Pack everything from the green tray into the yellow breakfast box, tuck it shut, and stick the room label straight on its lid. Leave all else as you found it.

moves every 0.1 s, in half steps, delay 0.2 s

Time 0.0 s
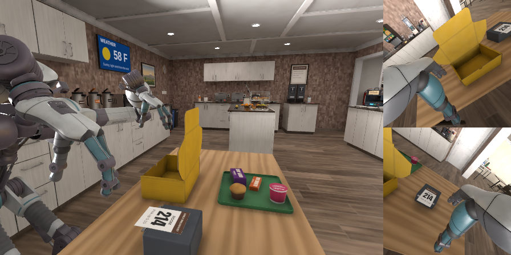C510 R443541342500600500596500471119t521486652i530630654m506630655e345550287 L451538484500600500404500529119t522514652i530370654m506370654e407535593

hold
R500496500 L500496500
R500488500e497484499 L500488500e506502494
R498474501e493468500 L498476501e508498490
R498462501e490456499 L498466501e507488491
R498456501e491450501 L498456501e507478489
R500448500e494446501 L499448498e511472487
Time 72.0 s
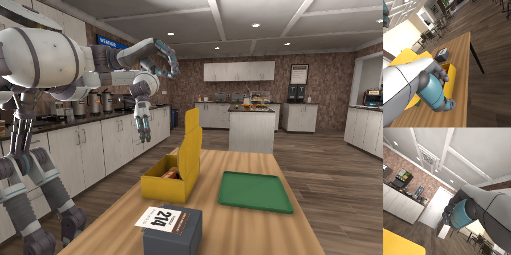C510 R484482408576562482560421485000t521550653i530565655m506564654e362485326 L443548466509599495468508594058t522481654i530403654m506403655e422470604

R548544534 L574472523482486490500
R565558547e560530546 L599458534474478483500
R575566555e567532553 L612452543464472479500
R573562556e564532557 L614450546460468475500
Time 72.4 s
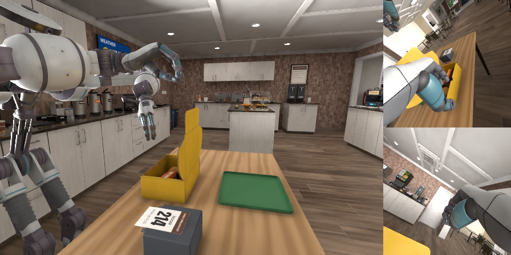C510 R490488412576562482560422485000t521550653i530565655m506564654e370490332 L453544468515598488462517591058t522481654i530403654m506403655e416473611

R557554545e550530549 L607458543460468475500
R538538528e531522533 L602464537462468476500
R520528514e517516518 L598474532465470477500
R508518505 L600480531467472476500
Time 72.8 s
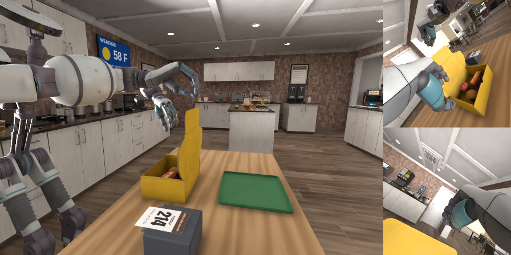C510 R503500422576562481560421485000t521550653i530565655m506564654e380495341 L476534476534589469449545573058t522481654i530403654m506403655e407483620

L605486531468472477500
L612496528470476481500e502576485
L623510522475480482500e515576470
L626528508484486489500e531568454
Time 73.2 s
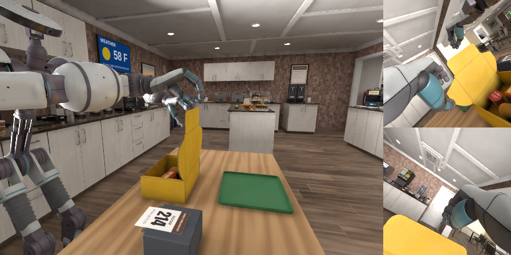C510 R505503423576562481560421485000t521550653i530565655m506564654e381497342 L498530482552575459445567550058t522481654i530403654m506403655e406498620

L619544492e542560442
L592544475e542546442
L560538468e533538450
L527520475e520528467
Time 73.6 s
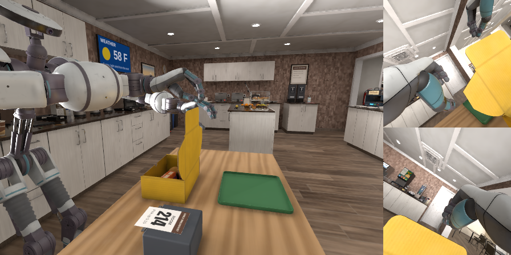C510 R505503423576562481560421485000t521550653i530565655m506564654e381497342 L522535483559568456445574539058t522481654i530403654m506403655e413509610

L507508489e508514486
R498500501 Le501504497
hold
hold
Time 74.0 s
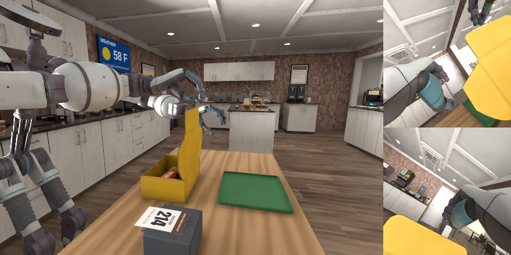C510 R505503423576562481560421485000t521550653i530565655m506564654e381496342 L528539479560567457445574539058t522481654i530403654m506403655e415512606

hold
hold
R502500499 L502500499
hold
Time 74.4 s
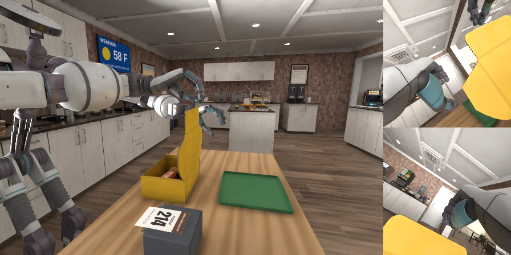C510 R505503423576562481560421485000t521550653i530565655m506564654e381496342 L528539479560567457445574539058t522481654i530403654m506403655e415512606

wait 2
R501518497
R500534496
R491542496
R479532501
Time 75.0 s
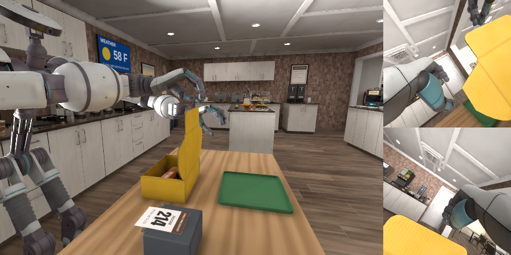C510 R505505423576562481560421485000t521550653i530565655m506564654e380498342 L528539479560567457445574539058t522481654i530403654m506403655e415512606

R464524505e488510491
R455520511e487508489
R452526513e488514491
R455536511e486520492
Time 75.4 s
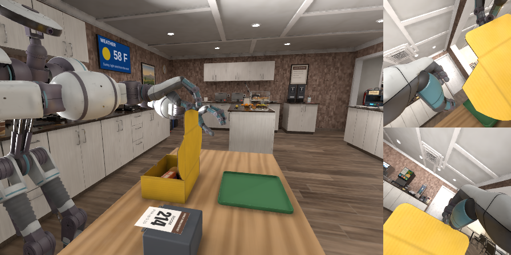C510 R500510423577561482560421485000t521553652i530566655m506565654e378501340 L528539479560567457445574539058t522481654i530403654m506403655e415512606

R463548508e487526494
R471558506t500496501e487532498 L503502498
R480570505t501506497i499488496m500495498e488536500 L503506498500500500500
R486568504t503518491i499481492m501491495e491532501
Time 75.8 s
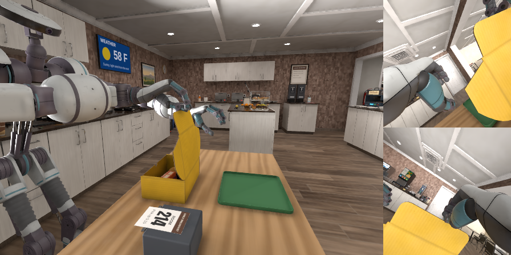C510 R490513426577562482560421485000t521557651i531568656m506566655e375505339 L527539479560567456446574539058t522481654i530403654m506403655e415512606

R488558503t502514493i500486494m501494497e492528502
R488558503t501505497i499492497m500498499e492530502
R494556501t500498499i498498499m499501500e491528505 L500496500
R500560500t499495501i499500500m499502501e494528506
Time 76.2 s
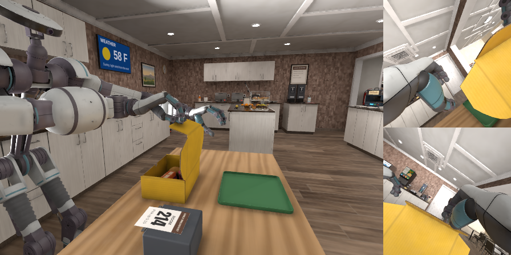C510 R487526427576562482560422485000t521555650i533565654m506563653e373510339 L528540479560567457446574539058t522481654i530403654m506403655e415512606

R506554499e497524507
R508542498t501506497i500492497m501497498e499518505
R502508499t502518492i499484493m501492496e501502502
R494472501t503523489i498481491m501491495e502486496
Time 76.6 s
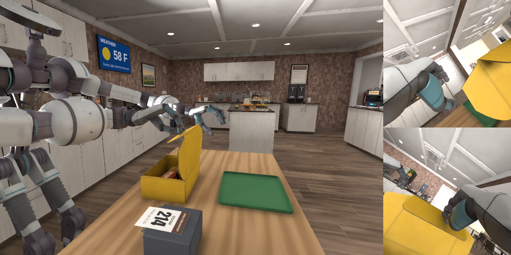C510 R486536427577562481560421485000t520554650i532566655m505565654e372515340 L528539479560567457446574539058t522481654i530403654m506403655e415512606

R489438504e505470492
R487416501t503520491i494487494e504460491
R484412481t503514495i494490497m501493497e489454478 L500500500
R481426457t503512495i494493497m501494497e469456465
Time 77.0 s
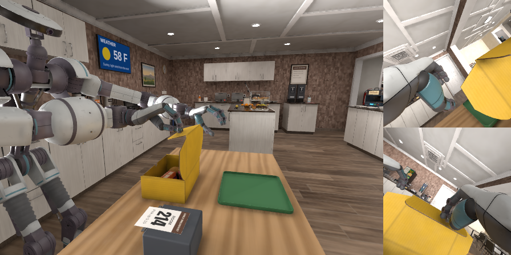C510 R485528427577562482560421485000t521561647i536557651m506563653e373510338 L528539479560567456446574539058t522481654i530403654m506403655e415512606

R480456424t502499500i495501500m500503500e440466447
R478488401t501475505i497520503m500520501e418476437
R476506386t501458506i500535503m500528503e403484435
R476508386i500530502m500522501e399482440
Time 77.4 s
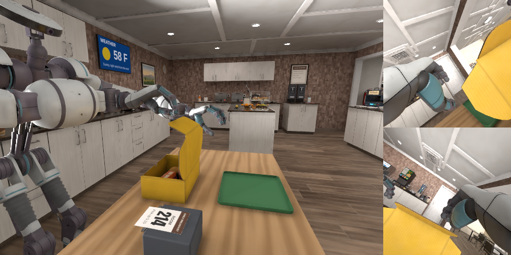C510 R481516417576562481560421485000t519561648i532561654m506566653e363503329 L528539479560567456446574539058t522481654i530403654m506403655e415512606

R482512387500496500500t501478500i498520499m500515499e395482446
R494518392500492500500e401482455
R515532400500482504500e410484463
R535546414501470506500t500499500e428488473
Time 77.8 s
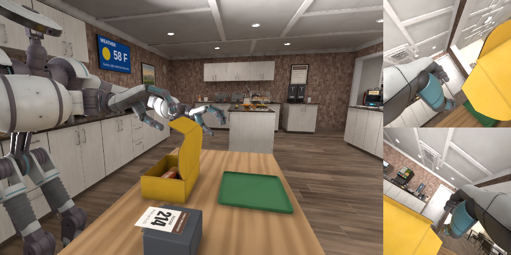C510 R477518394577562483560421486055t521520653i531595655m506595655e342499318 L528539479560567456446574539058t522481654i530403654m506403655e415512606

R550556428500462507500e454496486
R560560441500460507500e481506495
R573560459501464506500e514518508
R580560471501472506500e541530518
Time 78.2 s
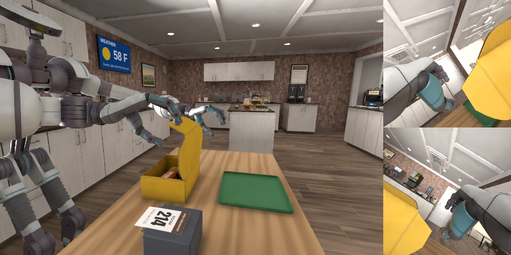C510 R484527378576565498565424499059t521518653i530598655m506597654e332498314 L528539479560567457446574539058t522481654i530403654m506403655e415512606

R576548491502484503500e552534525
R562534502e549530524
R536516509e533518515
R513508506
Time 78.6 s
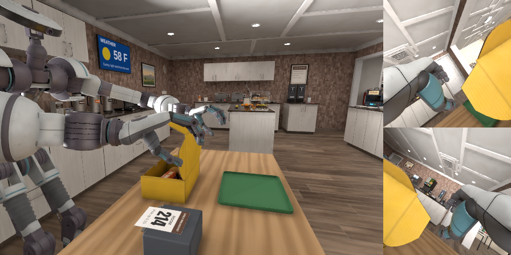C510 R499538374573567511567426509059t521518653i530598655m506597654e340503318 L528539479560567457446574539058t522481654i530403654m506403655e415512606

hold
hold
hold
hold
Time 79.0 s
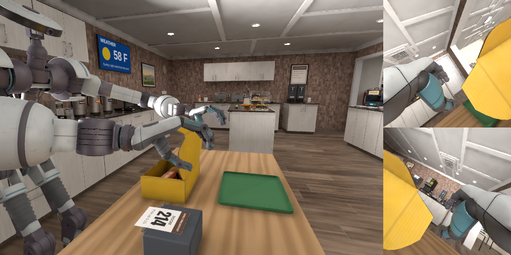C510 R502539374573567511566426509059t521518653i530598655m506597654e342504319 L528539479560567456446574539058t522481654i530403654m506403655e415512606

hold
R501500502
hold
hold
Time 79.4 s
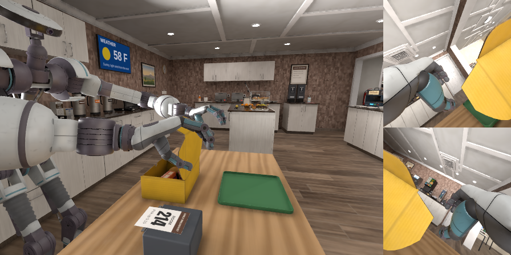C510 R502539375573567511567426509059t521518653i530598655m506597654e342505319 L528539479560567456446574539058t522481654i530403654m506403655e415512606

hold
R501500518 L492500484
R499500538 L482498466
R493502546499500503500 L474498457501500502500e514494485
R481502539500500504500 L471500464502498503500e513488490
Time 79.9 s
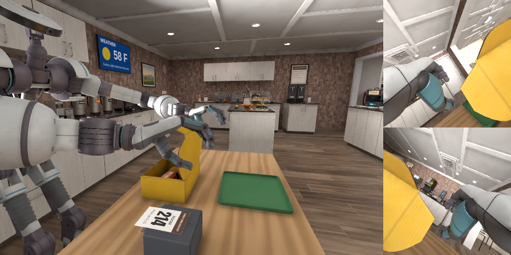C510 R502539378573567511566426509059t521518653i530598655m506597654e344505319 L526539476560567456446574539058t522481654i530403654m506403655e416513604

R470500532503502510500 L463498478501498506500e505480501
R461502528505502513500 L452502489503498512500
R462498530507504519500 L450498495501498518500
R466502537507504524500t504501501 L451502488503496524500t503500500
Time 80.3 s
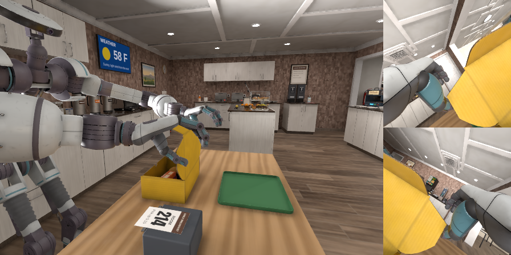C510 R497539384570571511571430507060t518518653i530598655m506597654e343500318 L519539471558570458442571539058t519482653i530403654m506403655e417509604

R475500543509504527500t507502501e524432502 L456500477502494527500t505499500
R482500548510504529500t508503501 L460498468504494530500t506498500
R489498548511504531500t506503500 L466498462503496533500t505498500
R493496551513504530500t505503500 L468496458503496533500t504498500
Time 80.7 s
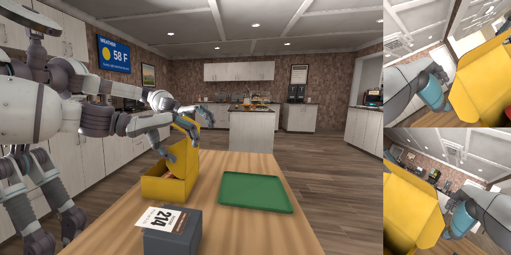C510 R491540392557581514581442502060t520517653i530598655m506597654e346489318 L510540468546580461430560538059t520482653i530403654m506403655e420502604

R494500548511504526500 L471500459503496528500e530462468
R491506547509502518500t502502500 L472502461502498522500
R479512538502502499500 L467510473499498505500
R464522529497500483500e481554492 L457520486495500487500
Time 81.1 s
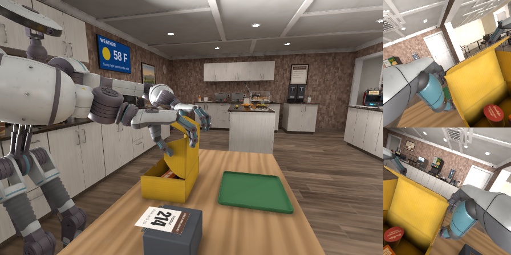C510 R489541402544588519590456496058t523519653i530598655m506597654e354480321 L503540460531588463419545538058t522482653i530403654m506403655e425495598

R453528519494500471500e461580486 L449528500492500472500
R452526513493500465500t501500500e452590487 L449526508491500466500
R454534509492500463500t501499501e451596492 L452536510490500464500
R458538509491500461500e454594497 L458540511489500462500
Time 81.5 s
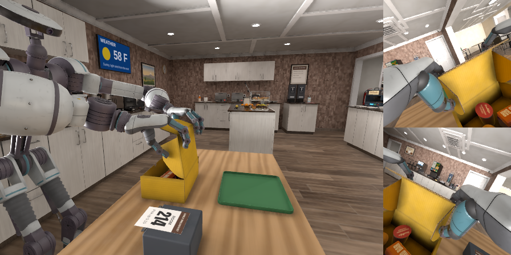C510 R481545406557581516582443498057t523521653i530598655m506597654e348493319 L495545459543581460426557536057t522480653i530403654m506403655e421505601

R461544505492500460500t500498500i500498499e454592502 L462544514490500460500
R463548504492500460500t500499500 L464546514490500460500t501501500
R469542500492500463500 L470542513489500462500e458570509
R477536500493500469500t500499500 L478538511490500468500t500501500
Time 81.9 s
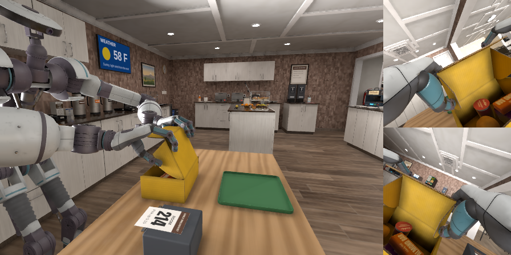C510 R474552407576564512565424502058t522519654i530597654m506597654e339510319 L488552462562565455444576532057t523480653i530402654m506403655e412521605

R487524498495500480500t500499500 L487526505495500480500
R496512500
R500502500501500497500i500500501 Li500501500
Lt500501501
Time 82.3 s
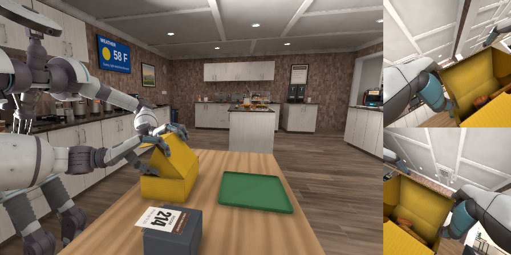C510 R471556407584553509553415505058t522518653i530597654m506597654e335519320 L485556463570553453455585529058t522481653i530402654m506403655e407529606

hold
L500490507
L495468519501498502500i499502500
L492448526502494508500t500496499i499500500m500504500
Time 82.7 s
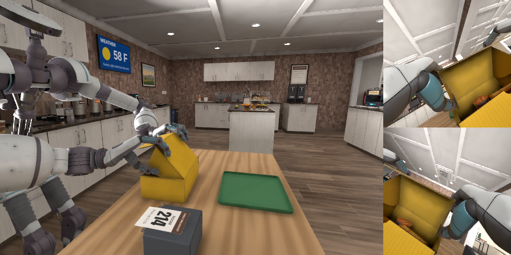C510 R471556407584553510553415505058t521518653i530597655m506597654e335519320 L485556463570553453455585529059t521482654i530402654m506403655e407528606

Ri500500499 L485440521506488517500t501489498i500506499m500504499
L481446511511482526500t501478496i500513498m500507498e524448502
L480454502516480530500t502474495i500517497m500508498
L481458500517480532500t499505501i500498501m500499501
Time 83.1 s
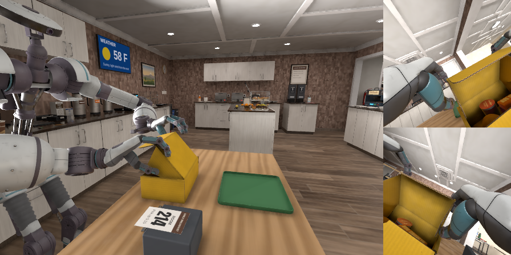C510 R471556407584553510553415505059t521518653i530597654m506597654e335519320 L482546468568562460445579528041t522471652i530410653m506407653e408520610

Rt501500499i499500500 L481462500515480533500t499517503i500490502
L481460500515480533500
R501500502 L481460495515480533500e551464453
Rt501500500i500499501 L480462479514480531500t500502500e561468435
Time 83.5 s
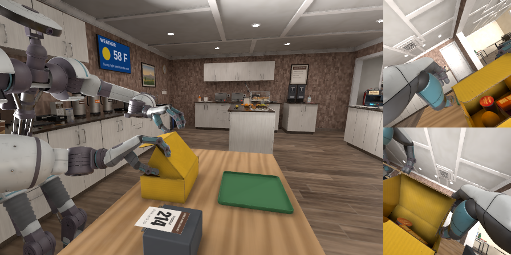C510 R471556407584553510553415505059t521518653i529598654m506597654e335519321 L478538469556579476426561526048t521476653i529407654m506407654e416513604

L478466455514482527500e570478411
Ri501498501 L477478430511486522500e571494392
Rt501501501 L477490407e565506382
L481506406e550516393
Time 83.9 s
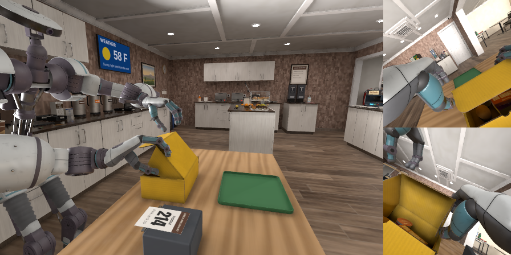C510 R471556407584553510553415505060t521518653i529598655m506597654e335519321 L473532462543590488413544521051t521478653i529406654m506407654e428508589

L490518425
Ri500498499 L498528454
Ri500497499 L507538480
Rt501502500 L510544494
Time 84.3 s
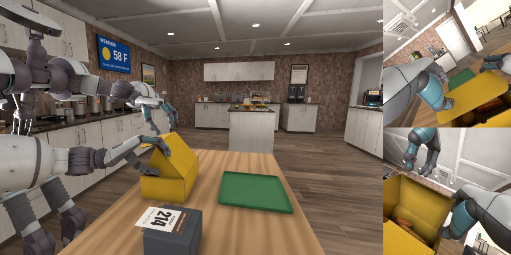C510 R471556407584553510553415505059t521518654i530597655m506597654e335519320 L470535447541591490412542521051t521478653i529406654m506407654e436512572

L512546500e492518502
R501500497t502502500i499500500 L509548499501500497500e491518505
R499500494 L509548499499500494500e490520503
R498500489 L506548499497500490500
